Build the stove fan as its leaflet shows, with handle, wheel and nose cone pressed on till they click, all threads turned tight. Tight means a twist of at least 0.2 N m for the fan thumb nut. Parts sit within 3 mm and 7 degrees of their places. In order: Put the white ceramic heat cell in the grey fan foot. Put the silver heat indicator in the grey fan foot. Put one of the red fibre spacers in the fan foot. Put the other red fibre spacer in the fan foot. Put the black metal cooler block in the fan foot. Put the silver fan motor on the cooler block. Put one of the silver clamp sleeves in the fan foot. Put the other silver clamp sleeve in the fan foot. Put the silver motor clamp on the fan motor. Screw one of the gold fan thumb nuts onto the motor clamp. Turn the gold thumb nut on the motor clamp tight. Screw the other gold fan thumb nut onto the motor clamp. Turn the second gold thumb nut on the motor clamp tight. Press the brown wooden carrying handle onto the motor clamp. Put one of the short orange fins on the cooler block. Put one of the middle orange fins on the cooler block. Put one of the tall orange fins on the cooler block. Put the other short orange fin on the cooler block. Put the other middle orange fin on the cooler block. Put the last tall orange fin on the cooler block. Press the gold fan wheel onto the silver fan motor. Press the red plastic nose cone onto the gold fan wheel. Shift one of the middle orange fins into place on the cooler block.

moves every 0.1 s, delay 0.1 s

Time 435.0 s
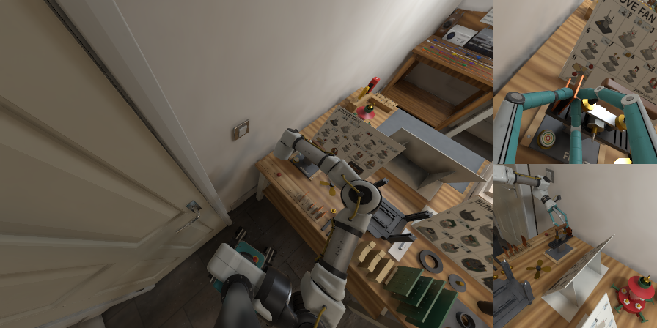C562 R592705390564557553563502422010t500487700i509507699m491507699e590627283

hold
hold
hold
Ri501500501
R498498498
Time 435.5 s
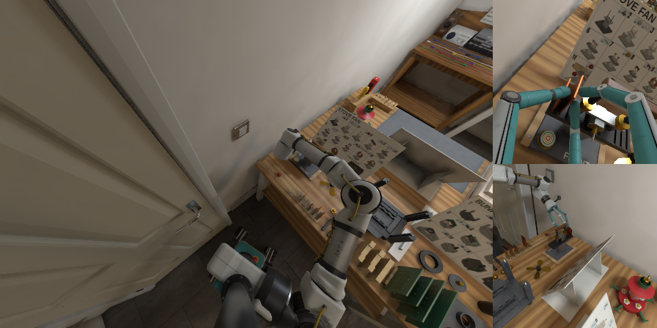C562 R592705390564557553563502422014t500486700i511507699m489507699e590627283

R497497497
R495495495i501500500
R492492493
R489490492
R487488490
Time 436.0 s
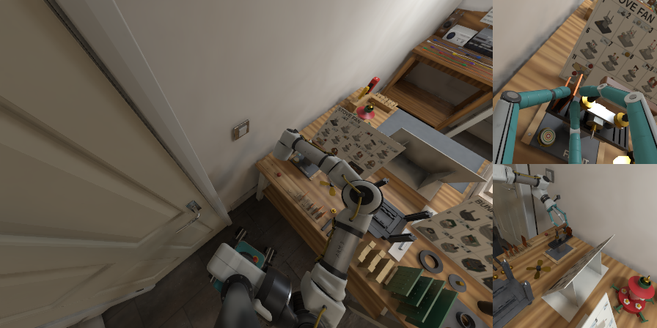C562 R591704389563557553563502422015t500486700i513507700m488507699e590625283

R488489491i499500500
hold
hold
hold
hold
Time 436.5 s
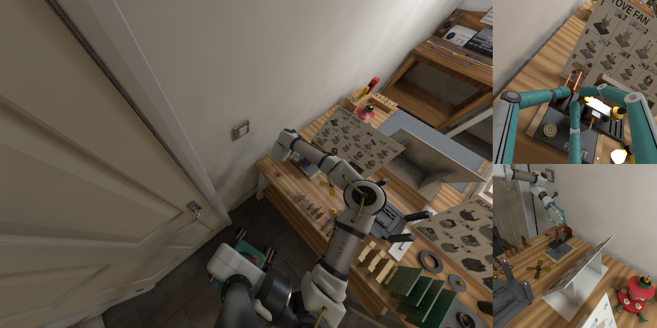C562 R588701386563557553563502422015t500486700i512507700m488507699e589623282

R497497491498500502500
R496496481496500505500
R499496467491501511500e524492481
R503498458485501516500e533492473
R507500454481501522500
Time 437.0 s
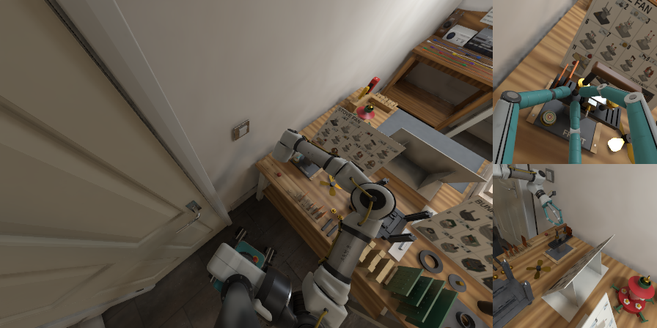C562 R587701377558567547562501422015t500486700i512507700m488507699e596621277

R509503454478501525500m500500501
R510504456477501527500
R510505459477501527500
R510505462477501528500
R509506462477501528500
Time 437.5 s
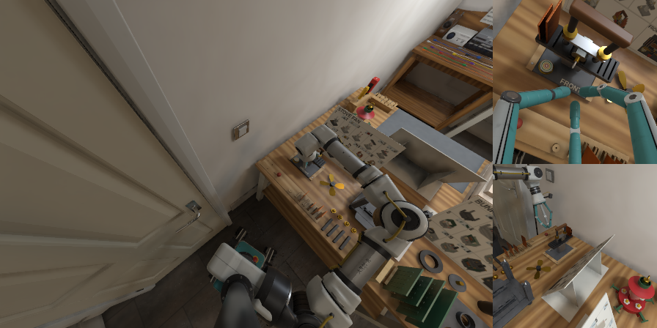C562 R589706356524595518561499421015t500486700i512507700m488507700e611626265

R510507463476501528500
R511509462476500527500
R511511461477500527500
R511513459477501527500
R511516456478501525500
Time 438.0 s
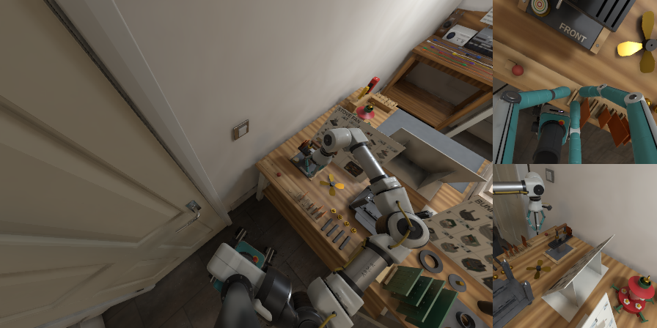C562 R591710340489599489561497421015t500486700i512507700m488507700e619638261

R510518456480501523500
R506518463485501517500
R502515472490500511500
R499510483
hold
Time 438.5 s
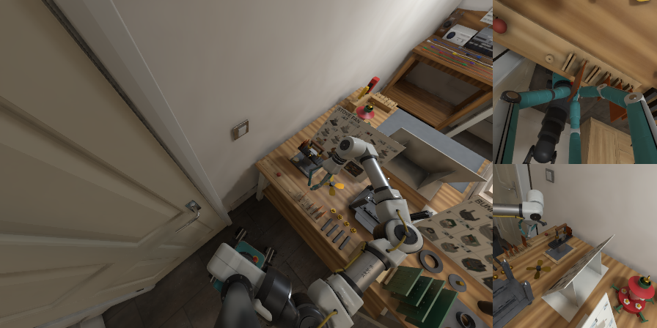C562 R592716325467589470561496421015t500486700i512507700m488507700e623649257

hold
hold
hold
R496506497500500500500
R495513495500500501500
R494516494
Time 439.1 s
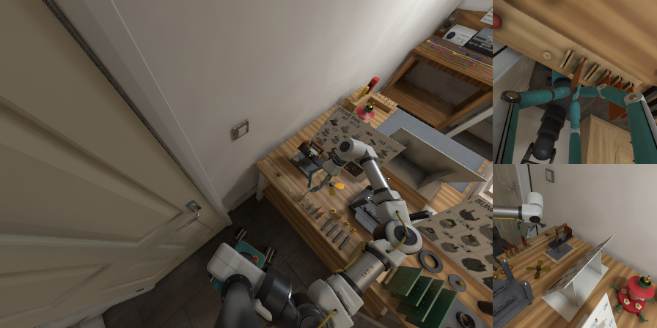C562 R592718324466589469561496421015t500486700i512507700m488507700e624650257

R494515495
R494512495
R494510495
R496507497
hold
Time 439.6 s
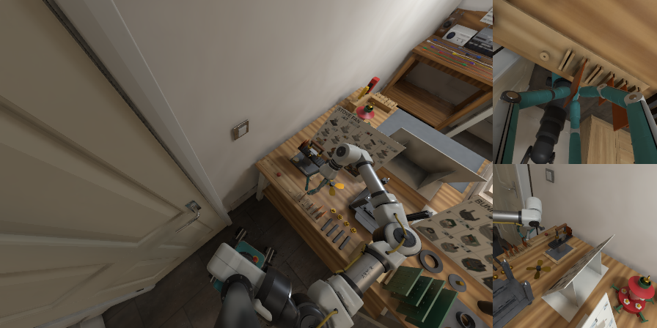C562 R590724322466589469561496421015t500486700i512507700m488507700e625653255

hold
Rt500504500i497498500m503498500
Rt500506500i495497500m505497500
Rt500506500m505497500
Rt500506500i495497500m505497500
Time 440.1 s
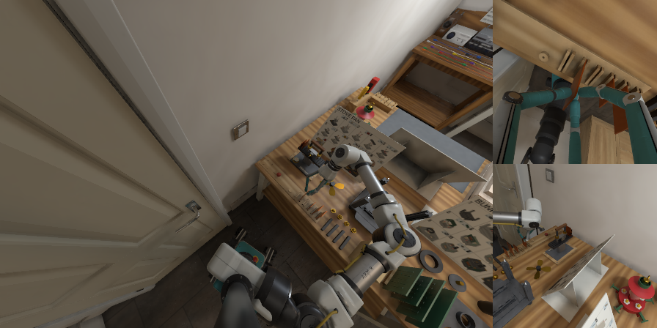C562 R590725322466589469561496421007t500490700i508505700m492505700e625653255

Rt500501499i495497499m505497499
Rt500505498i495496498m505496498
Rt500511495i488492494m512492494
Rt500518493i482489490m518488490
Rt500518493i481488490m519488490
Rm518487490
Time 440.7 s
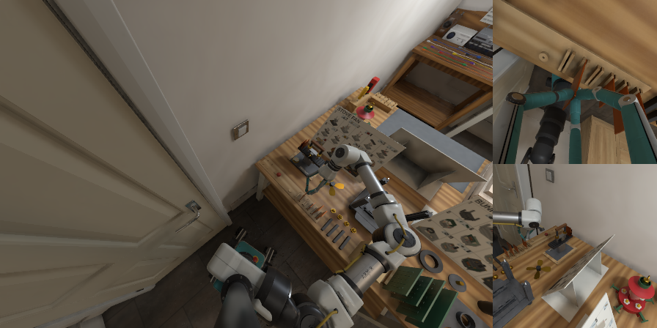C562 R590725322466589469561496421000t500493699i504503699m496503699e625654255

Ri483488491
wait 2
R499492499
R499486499e500492498
R499480499
R498478500
R498477500
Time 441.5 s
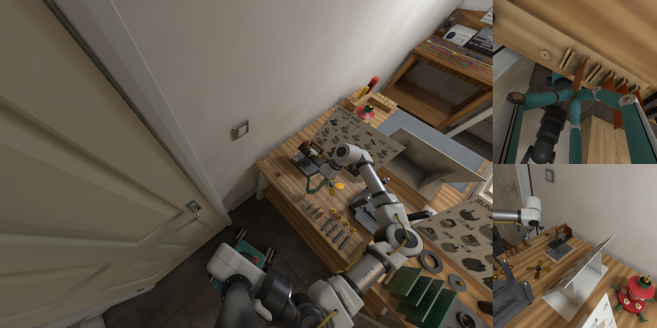C562 R590720322466589469561496421000t500493699i504503699m496503699e625651255

R498479500i483487491m517486491
R499485499
hold
R499496500
hold
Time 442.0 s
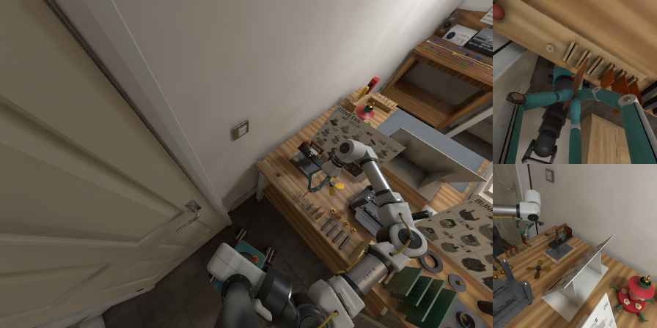C562 R590715322466589469561496421000t500493699i504503699m496503699e625648255

hold
hold
R497491505500506500500i484486491
R495484511500515500500
R492478519500529501500
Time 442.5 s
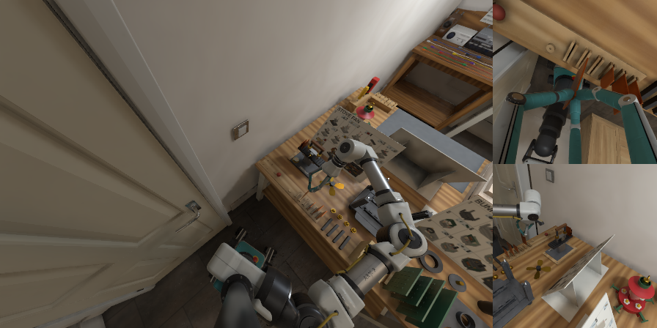C562 R589714323465589470559496419000t500493699i504503699m496503699e624648255

R490477524501541501500
R490479526501548501500
R489481526501552501500m516485491e513493475
R490483524500553501500
R490485523501554501500
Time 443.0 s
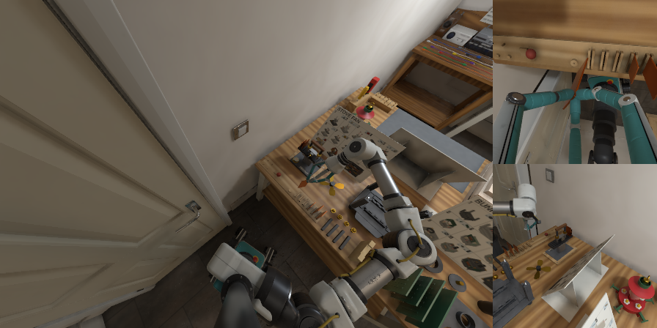C562 R585706335454589496503497400000t500492699i504503699m496503699e628645247

R489486521501554501500
R489487521502553501500
R488487521502553501500
R488488522502553501500e500473487
R487488522502553501500e492463497
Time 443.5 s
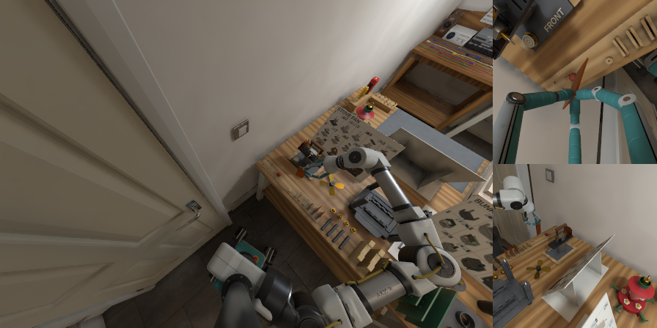C562 R582701347464588531433499426000t500492699i504503699m496503699e631638238

R488489523501553501500i485486491
R488489524501553501500
R488489526501553500500
R488489527502553499500
R488490529502553499500
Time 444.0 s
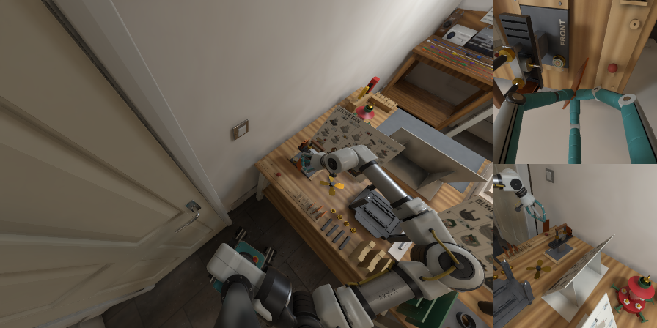C562 R580697358495588548400499491000t500492699i504503699m496503699e620618246

R490490532501553499500
R492491536501553499500
R496492541501552498500
R499493543501549498500
R502495539501535498500
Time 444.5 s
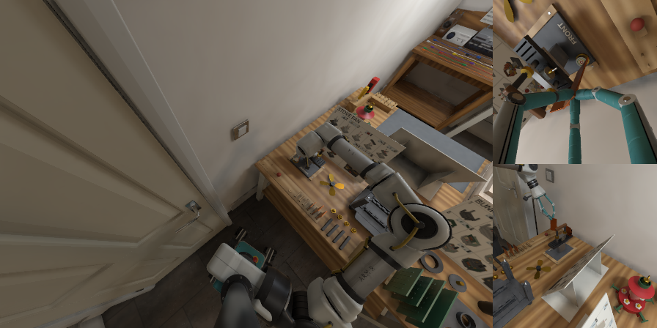C562 R581693373533587537425500567000t500492699i504503699m496503699e595608269

R504498530501521499500i486486492m515485491
R505499517
hold
Ri481489490m519489490
hold
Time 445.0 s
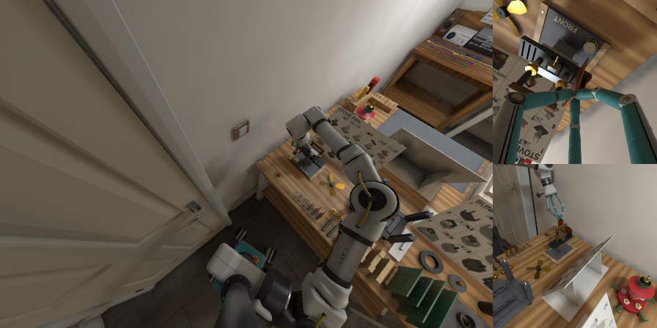C562 R583693380540587530439501579000t500492699i504503699m496503699e587611277

hold
R501499505501500497500
R505500509502501496500
R510501513503501494500
R514502515504500494500
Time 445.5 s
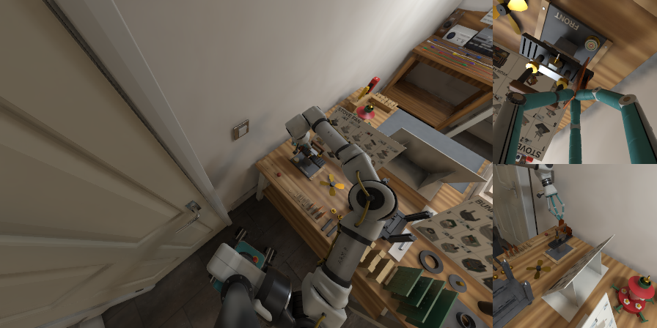C562 R585693382542585531439501580000t500493699i504503699m496503699e585612278

R516501514504500495500
R515502512503500496500
R511503509
R507504506e498506505
R503503503
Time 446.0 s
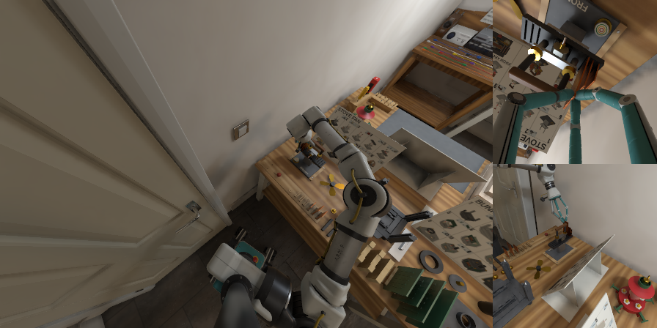C562 R591695387547581534440502580000t500493699i504503699m496503699e585614280

hold
hold
hold
R500499500502501499500
R500500499503501498500
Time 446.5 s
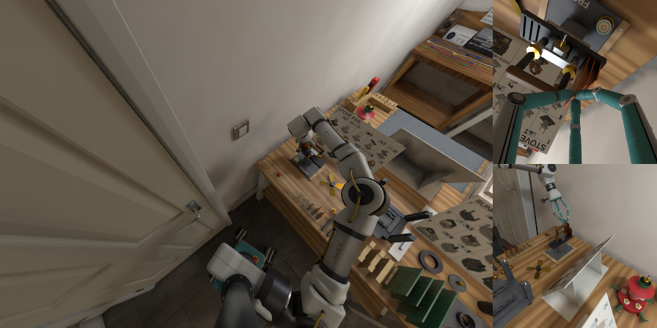C562 R592696388547581534440502580000t500493699i504503699m496503699e585614280

R500500499
R499501499501501498500
R499501499
R498502500
R498501499
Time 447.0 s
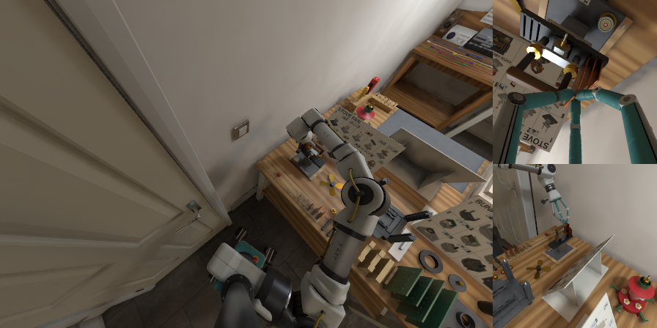C562 R593697388550579535441501581000t500493699i504503699m496503699e584614281

R498501499
R497500498
R497499498500500501500
R498500499499500502500
R501500501497500503500
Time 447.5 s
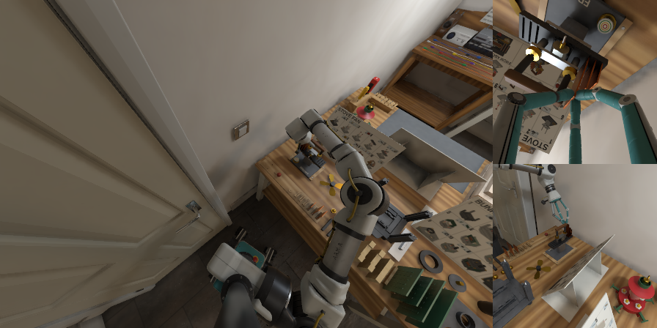C562 R593697388549580535441501581000t500493699i504503699m496503699e584614281

R503502502497500504500
R503502502497499504500
R503502501498500503500
R502502501498500502500
hold
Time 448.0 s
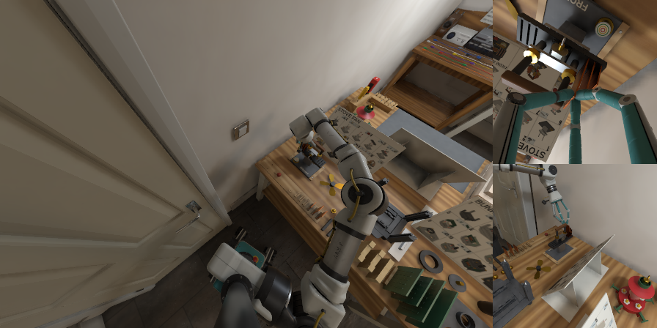C562 R594699388545583532441501581000t500493699i504503699m496503699e586618282

R498500501
Ri482488491
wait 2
Rt500513495i486491493m515491493
Rt500504499i495497498m505497498
R498499501t500499500i501500500m499500500
Rt500499500i501500500m499500500
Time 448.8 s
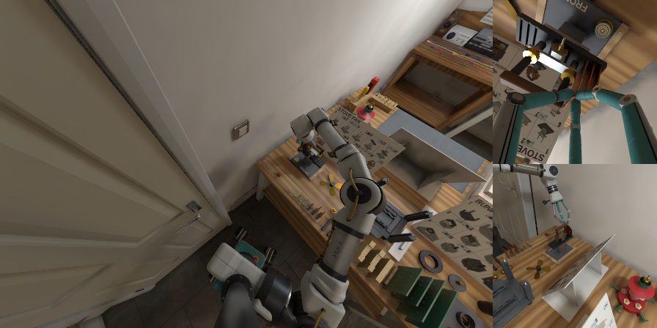C562 R594699389544584531441501581000t500492699i504504699m495504699e586618282

Rt500498500i502501500m499501500
Rt500498500i502501500m498501500
Rt500497500i503501500m497501500
R499499499i502501500
Rt500499500i503501500m497501500
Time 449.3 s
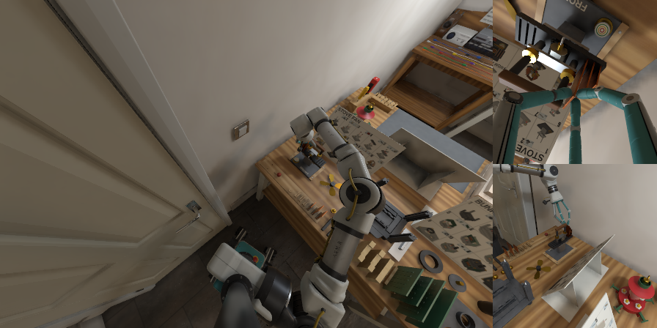C562 R594699389544584531441501580009t500488699i508506699m492506699e585619282

hold
Rm498501500
Ri501500500
hold
hold
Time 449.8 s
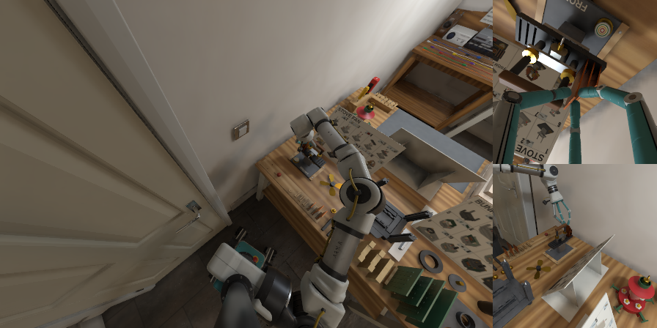C562 R594699389544584531441501580012t500487699i510506699m489507699e586618282

hold
hold
R497496499
R496494498
R494490496
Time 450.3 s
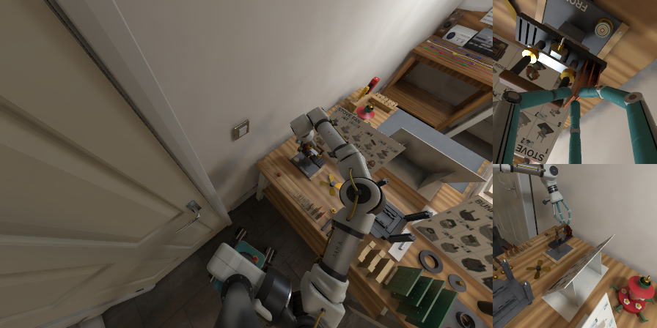C562 R594699389544584531441501581012t500487699i510506699m489507699e585618282

R492487495
R491483493
R490483493
R492487494
R495492497
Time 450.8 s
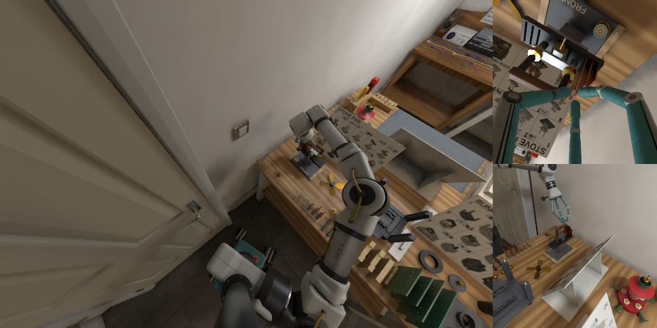C562 R591693387544584532441501580012t500487699i510506699m489507699e585614280

hold
hold
hold
R497498492498497499500t500499500i502501500m499500500
R496498482496493498500
R496501468490484496500
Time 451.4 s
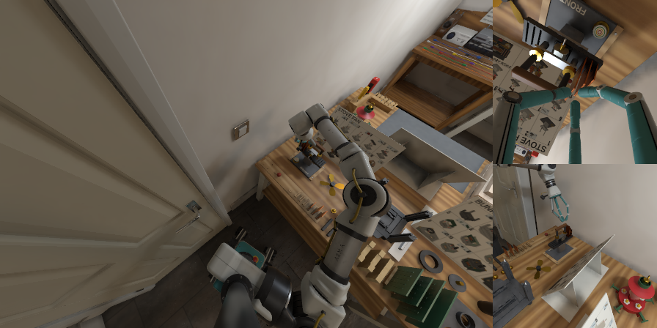C562 R590693384544584531438503579014t500487700i512507699m489507700e586613279

R498506456484474493500
R499511448478462491500
R500515443473454489500
R501516443471448488500e532496471
R501517445470445488500e529498473
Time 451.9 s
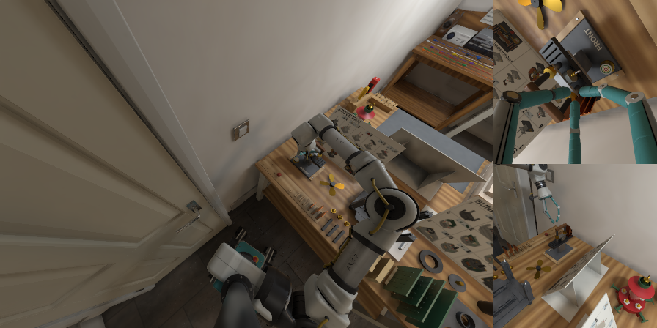C562 R590697367540587528413527541014t500487700i512507699m488507700e598608267

R501517449470444489500
R501517451471443490500
R501517453472442491500
R502517453472442492500
R502517454473441492500e525510476
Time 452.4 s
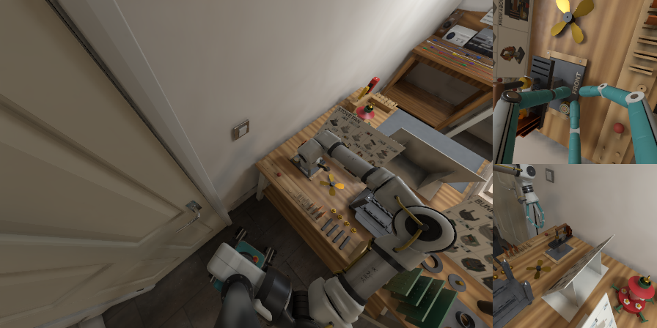C562 R590705346533592522421540453014t500487700i512507699m488507700e609610256

R502518453474441493500e525511475
R502519453476440494500e526513473
R502520451476440495500e526514472
R503522448477439496500e526516470
R504524446478440497500e526518468
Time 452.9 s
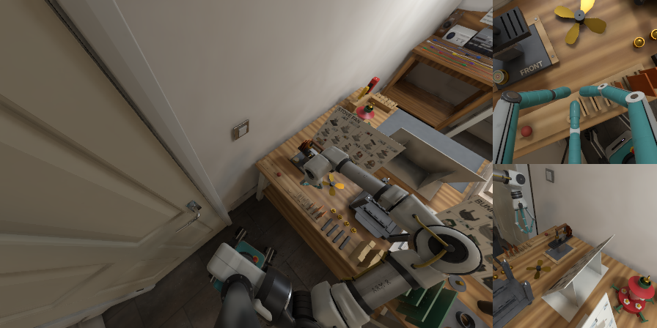C562 R591714323526596513499514401014t500487700i512507699m488507700e619614245

R504525447481446498500e525518467
R504525451485454499500e522519469
R503523461489467500500e517515475
R502519473493479500500
R500512485496489500500
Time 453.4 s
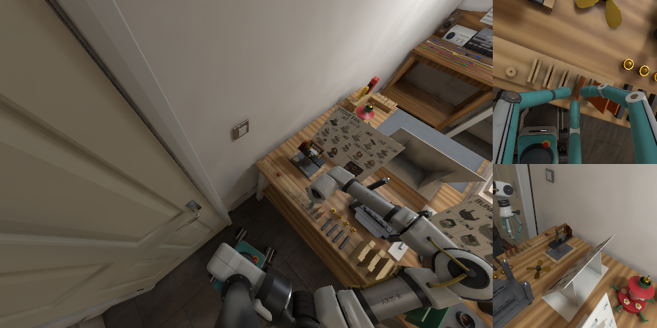C562 R592724306522597508554495416014t500487700i512507699m488507700e627620234

R499506494
hold
hold
hold
R501506500
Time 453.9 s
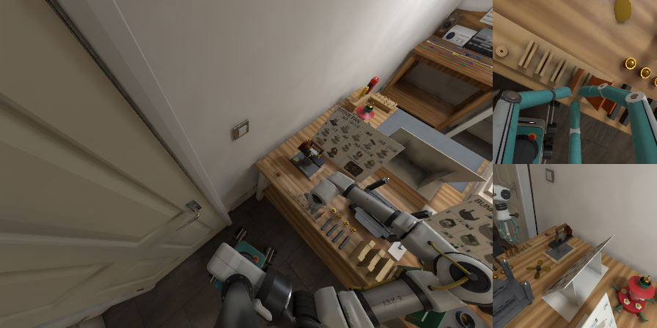C562 R592726303521598507560493420014t500487700i512507699m488507700e627621234

R503513501
R504518501
R504517501
R502514500500499500500
R502511500
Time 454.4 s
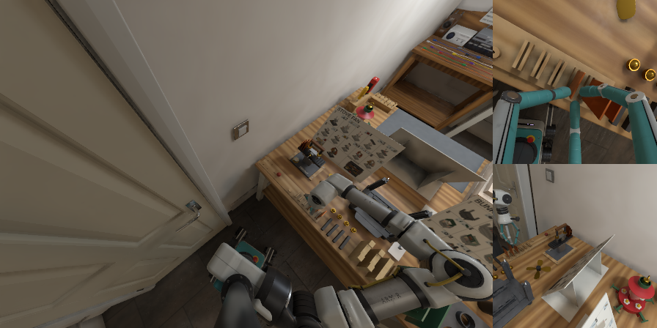C562 R594733304521598507560493421014t500486700i512507699m488507700e628624235

R500507500
R500503500
hold
Rt500503500i498499500m502499500
Rt500505500i497498500m504497500
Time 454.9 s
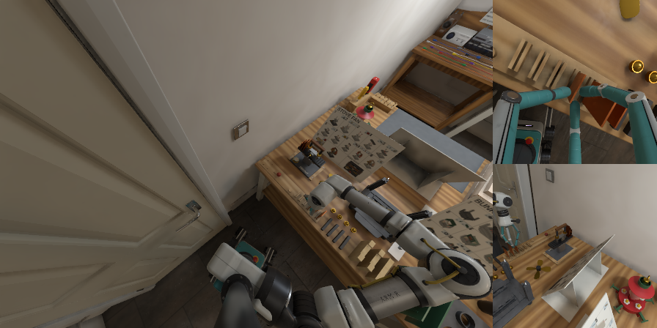C562 R595735304521598507561493421014t500487700i512507699m489507700e629626235

Rt500505500i497498500
Rt500505500i497498500m504497500
Rt500501500i496498501m501500500
hold
Ri496497500
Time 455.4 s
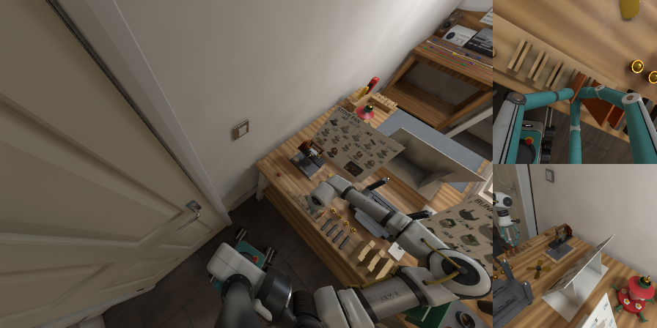C562 R595735304521598507561493421005t500491700i507505700m492505700e629626235

Rt500502499i498498499m501499499
Rt500508497i491494496m509494496
Rt500514495i484490492m516490493
Rt500518493i479487489m520487490
Ri481488490m519488491
hold
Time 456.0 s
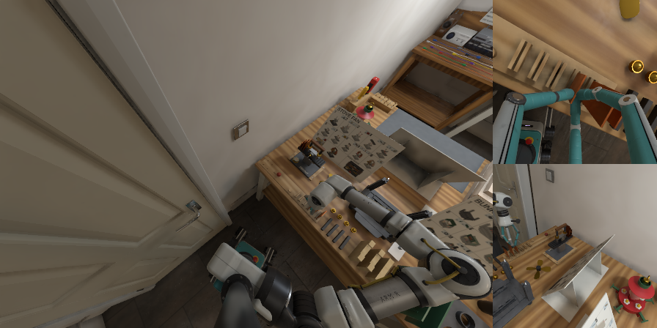C562 R595735304521598507561493421000t500493699i504504699m496504698e629626235

hold
R498491500
R499484500
R500478503
R501475508e498490495
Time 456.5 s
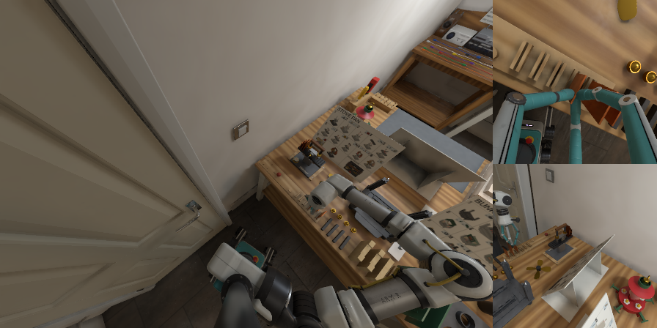C562 R595731304521598507561493421000t500493699i504504699m496504698e629624234

R505473521501500499500e494488503
R509470534501500498500
R513467545502500497500
R515466553503500497500
R516466557504500496500
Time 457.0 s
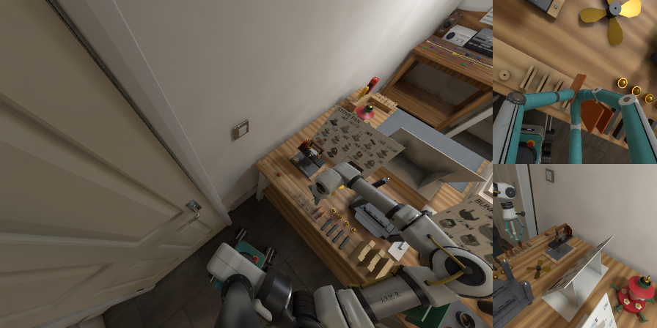C562 R599719318523597509560493421000t500493699i504504699m496504698e625619239

R517468559504500496500
R517469560504500495500e482495530
R518471560504500495500e480496532
R518472561504500495500e479499533
R518474560504500496500e479503534
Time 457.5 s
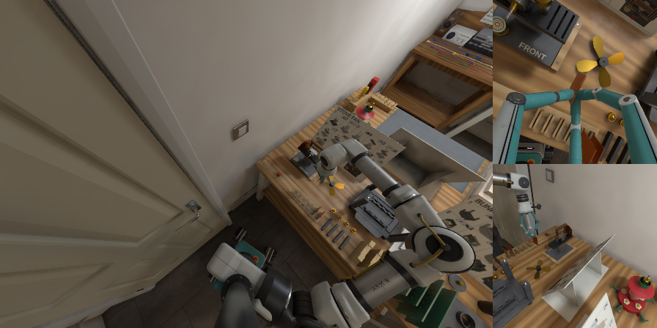C562 R608707343528595513560493420000t500493699i504504699m496504698e617617252

R516480555503500497500
R513486546503500498500
R509496532
R505503519
R502505508i482487491
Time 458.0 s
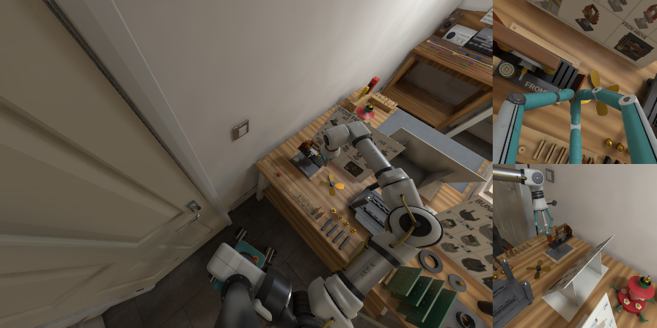C562 R614703360531594515559494420000t500493699i504504699m496504698e611620263

hold
R499500500501500499500
Ri481488490
hold
hold
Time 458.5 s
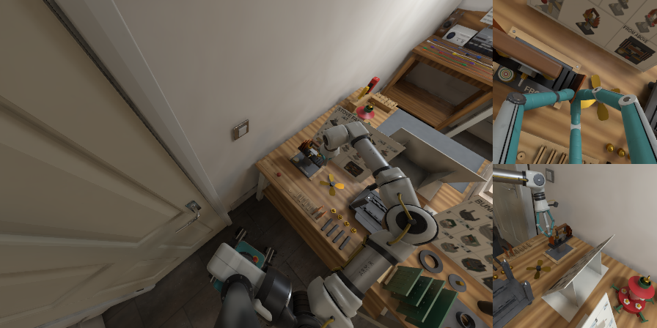C562 R614704361531594516560494420000t500493699i504504699m496504698e611621263

R499500499503500499500
R499502499505500498500
R499505499
R498506499
R498507499
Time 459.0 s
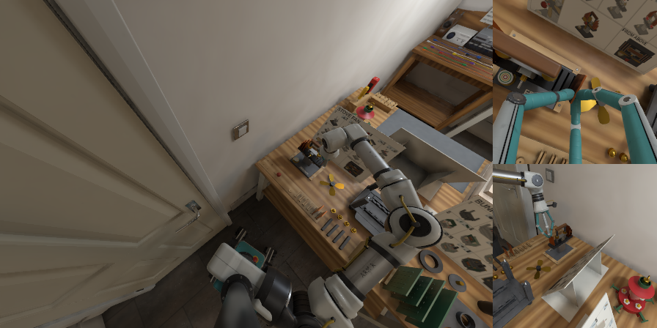C562 R615705361533592520559496420000t500493699i504504699m496504698e612621262

R498507500
R499505499
R498503499
R497501498500499501500
R497500498499499502500
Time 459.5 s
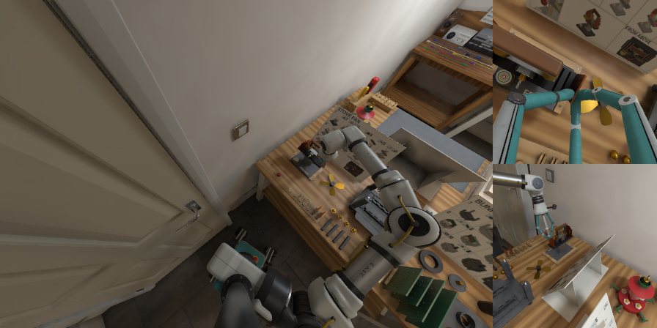C562 R614708361532592520560497420000t500493699i504504699m496504698e612622262

R499500500496500505500
R502500502494500507500
R502501505494500507500
R502501505495500506500
R501501504497500504500
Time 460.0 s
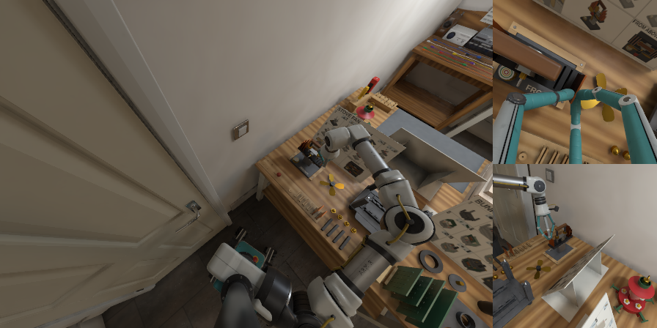C562 R615709362524596514560496420000t500493699i504504699m496504698e612626264

R500501502498500503500
R501500500
hold
hold
hold
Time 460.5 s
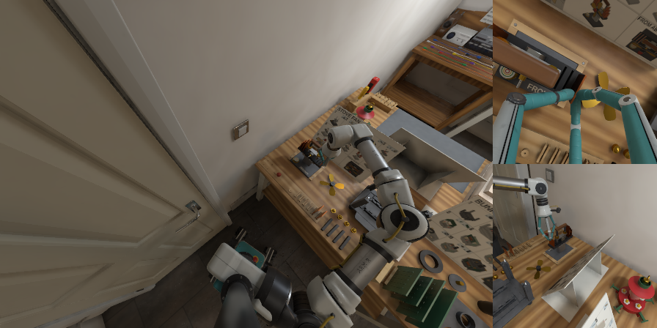C562 R615709362522597513560497420000t500493699i504504699m496504698e612627265

hold
R499499499t500508497i490494496m509494496
Rt500499500i500500501m500500501
Ri501500500m499500500
Rt500499500i501501500m499501500
Rt500499500i502501499m498501499
Rt500498500
Rt500495500i505502500m496502500
Rt500496500i505502500m496501501
Rt500498500m496501501
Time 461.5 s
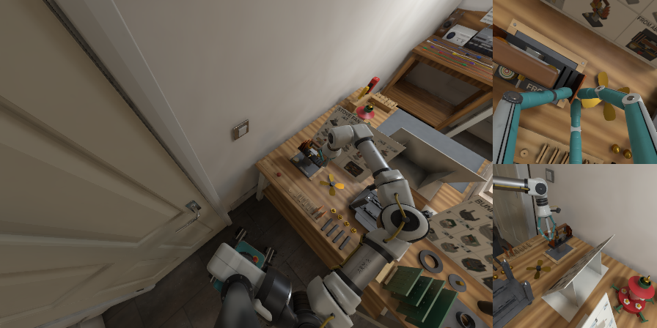C562 R615709362522597513560497420013t500486699i511507699m490506699e612627265

Ri502500500
hold
hold
Rm499500500
hold
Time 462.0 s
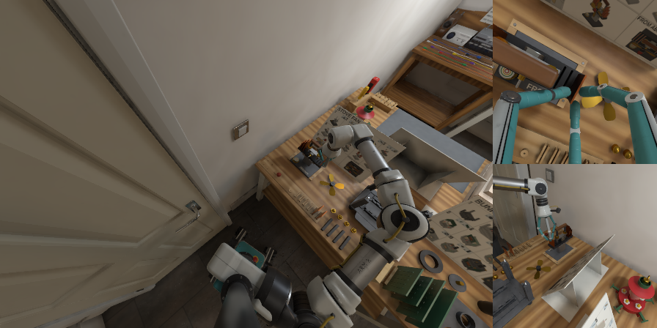C562 R615709362522597513560497420014t500486699i512507699m488507699e612627265

hold
R498497498
R498494498
R498490497
R497487497
R496484497
R495482497
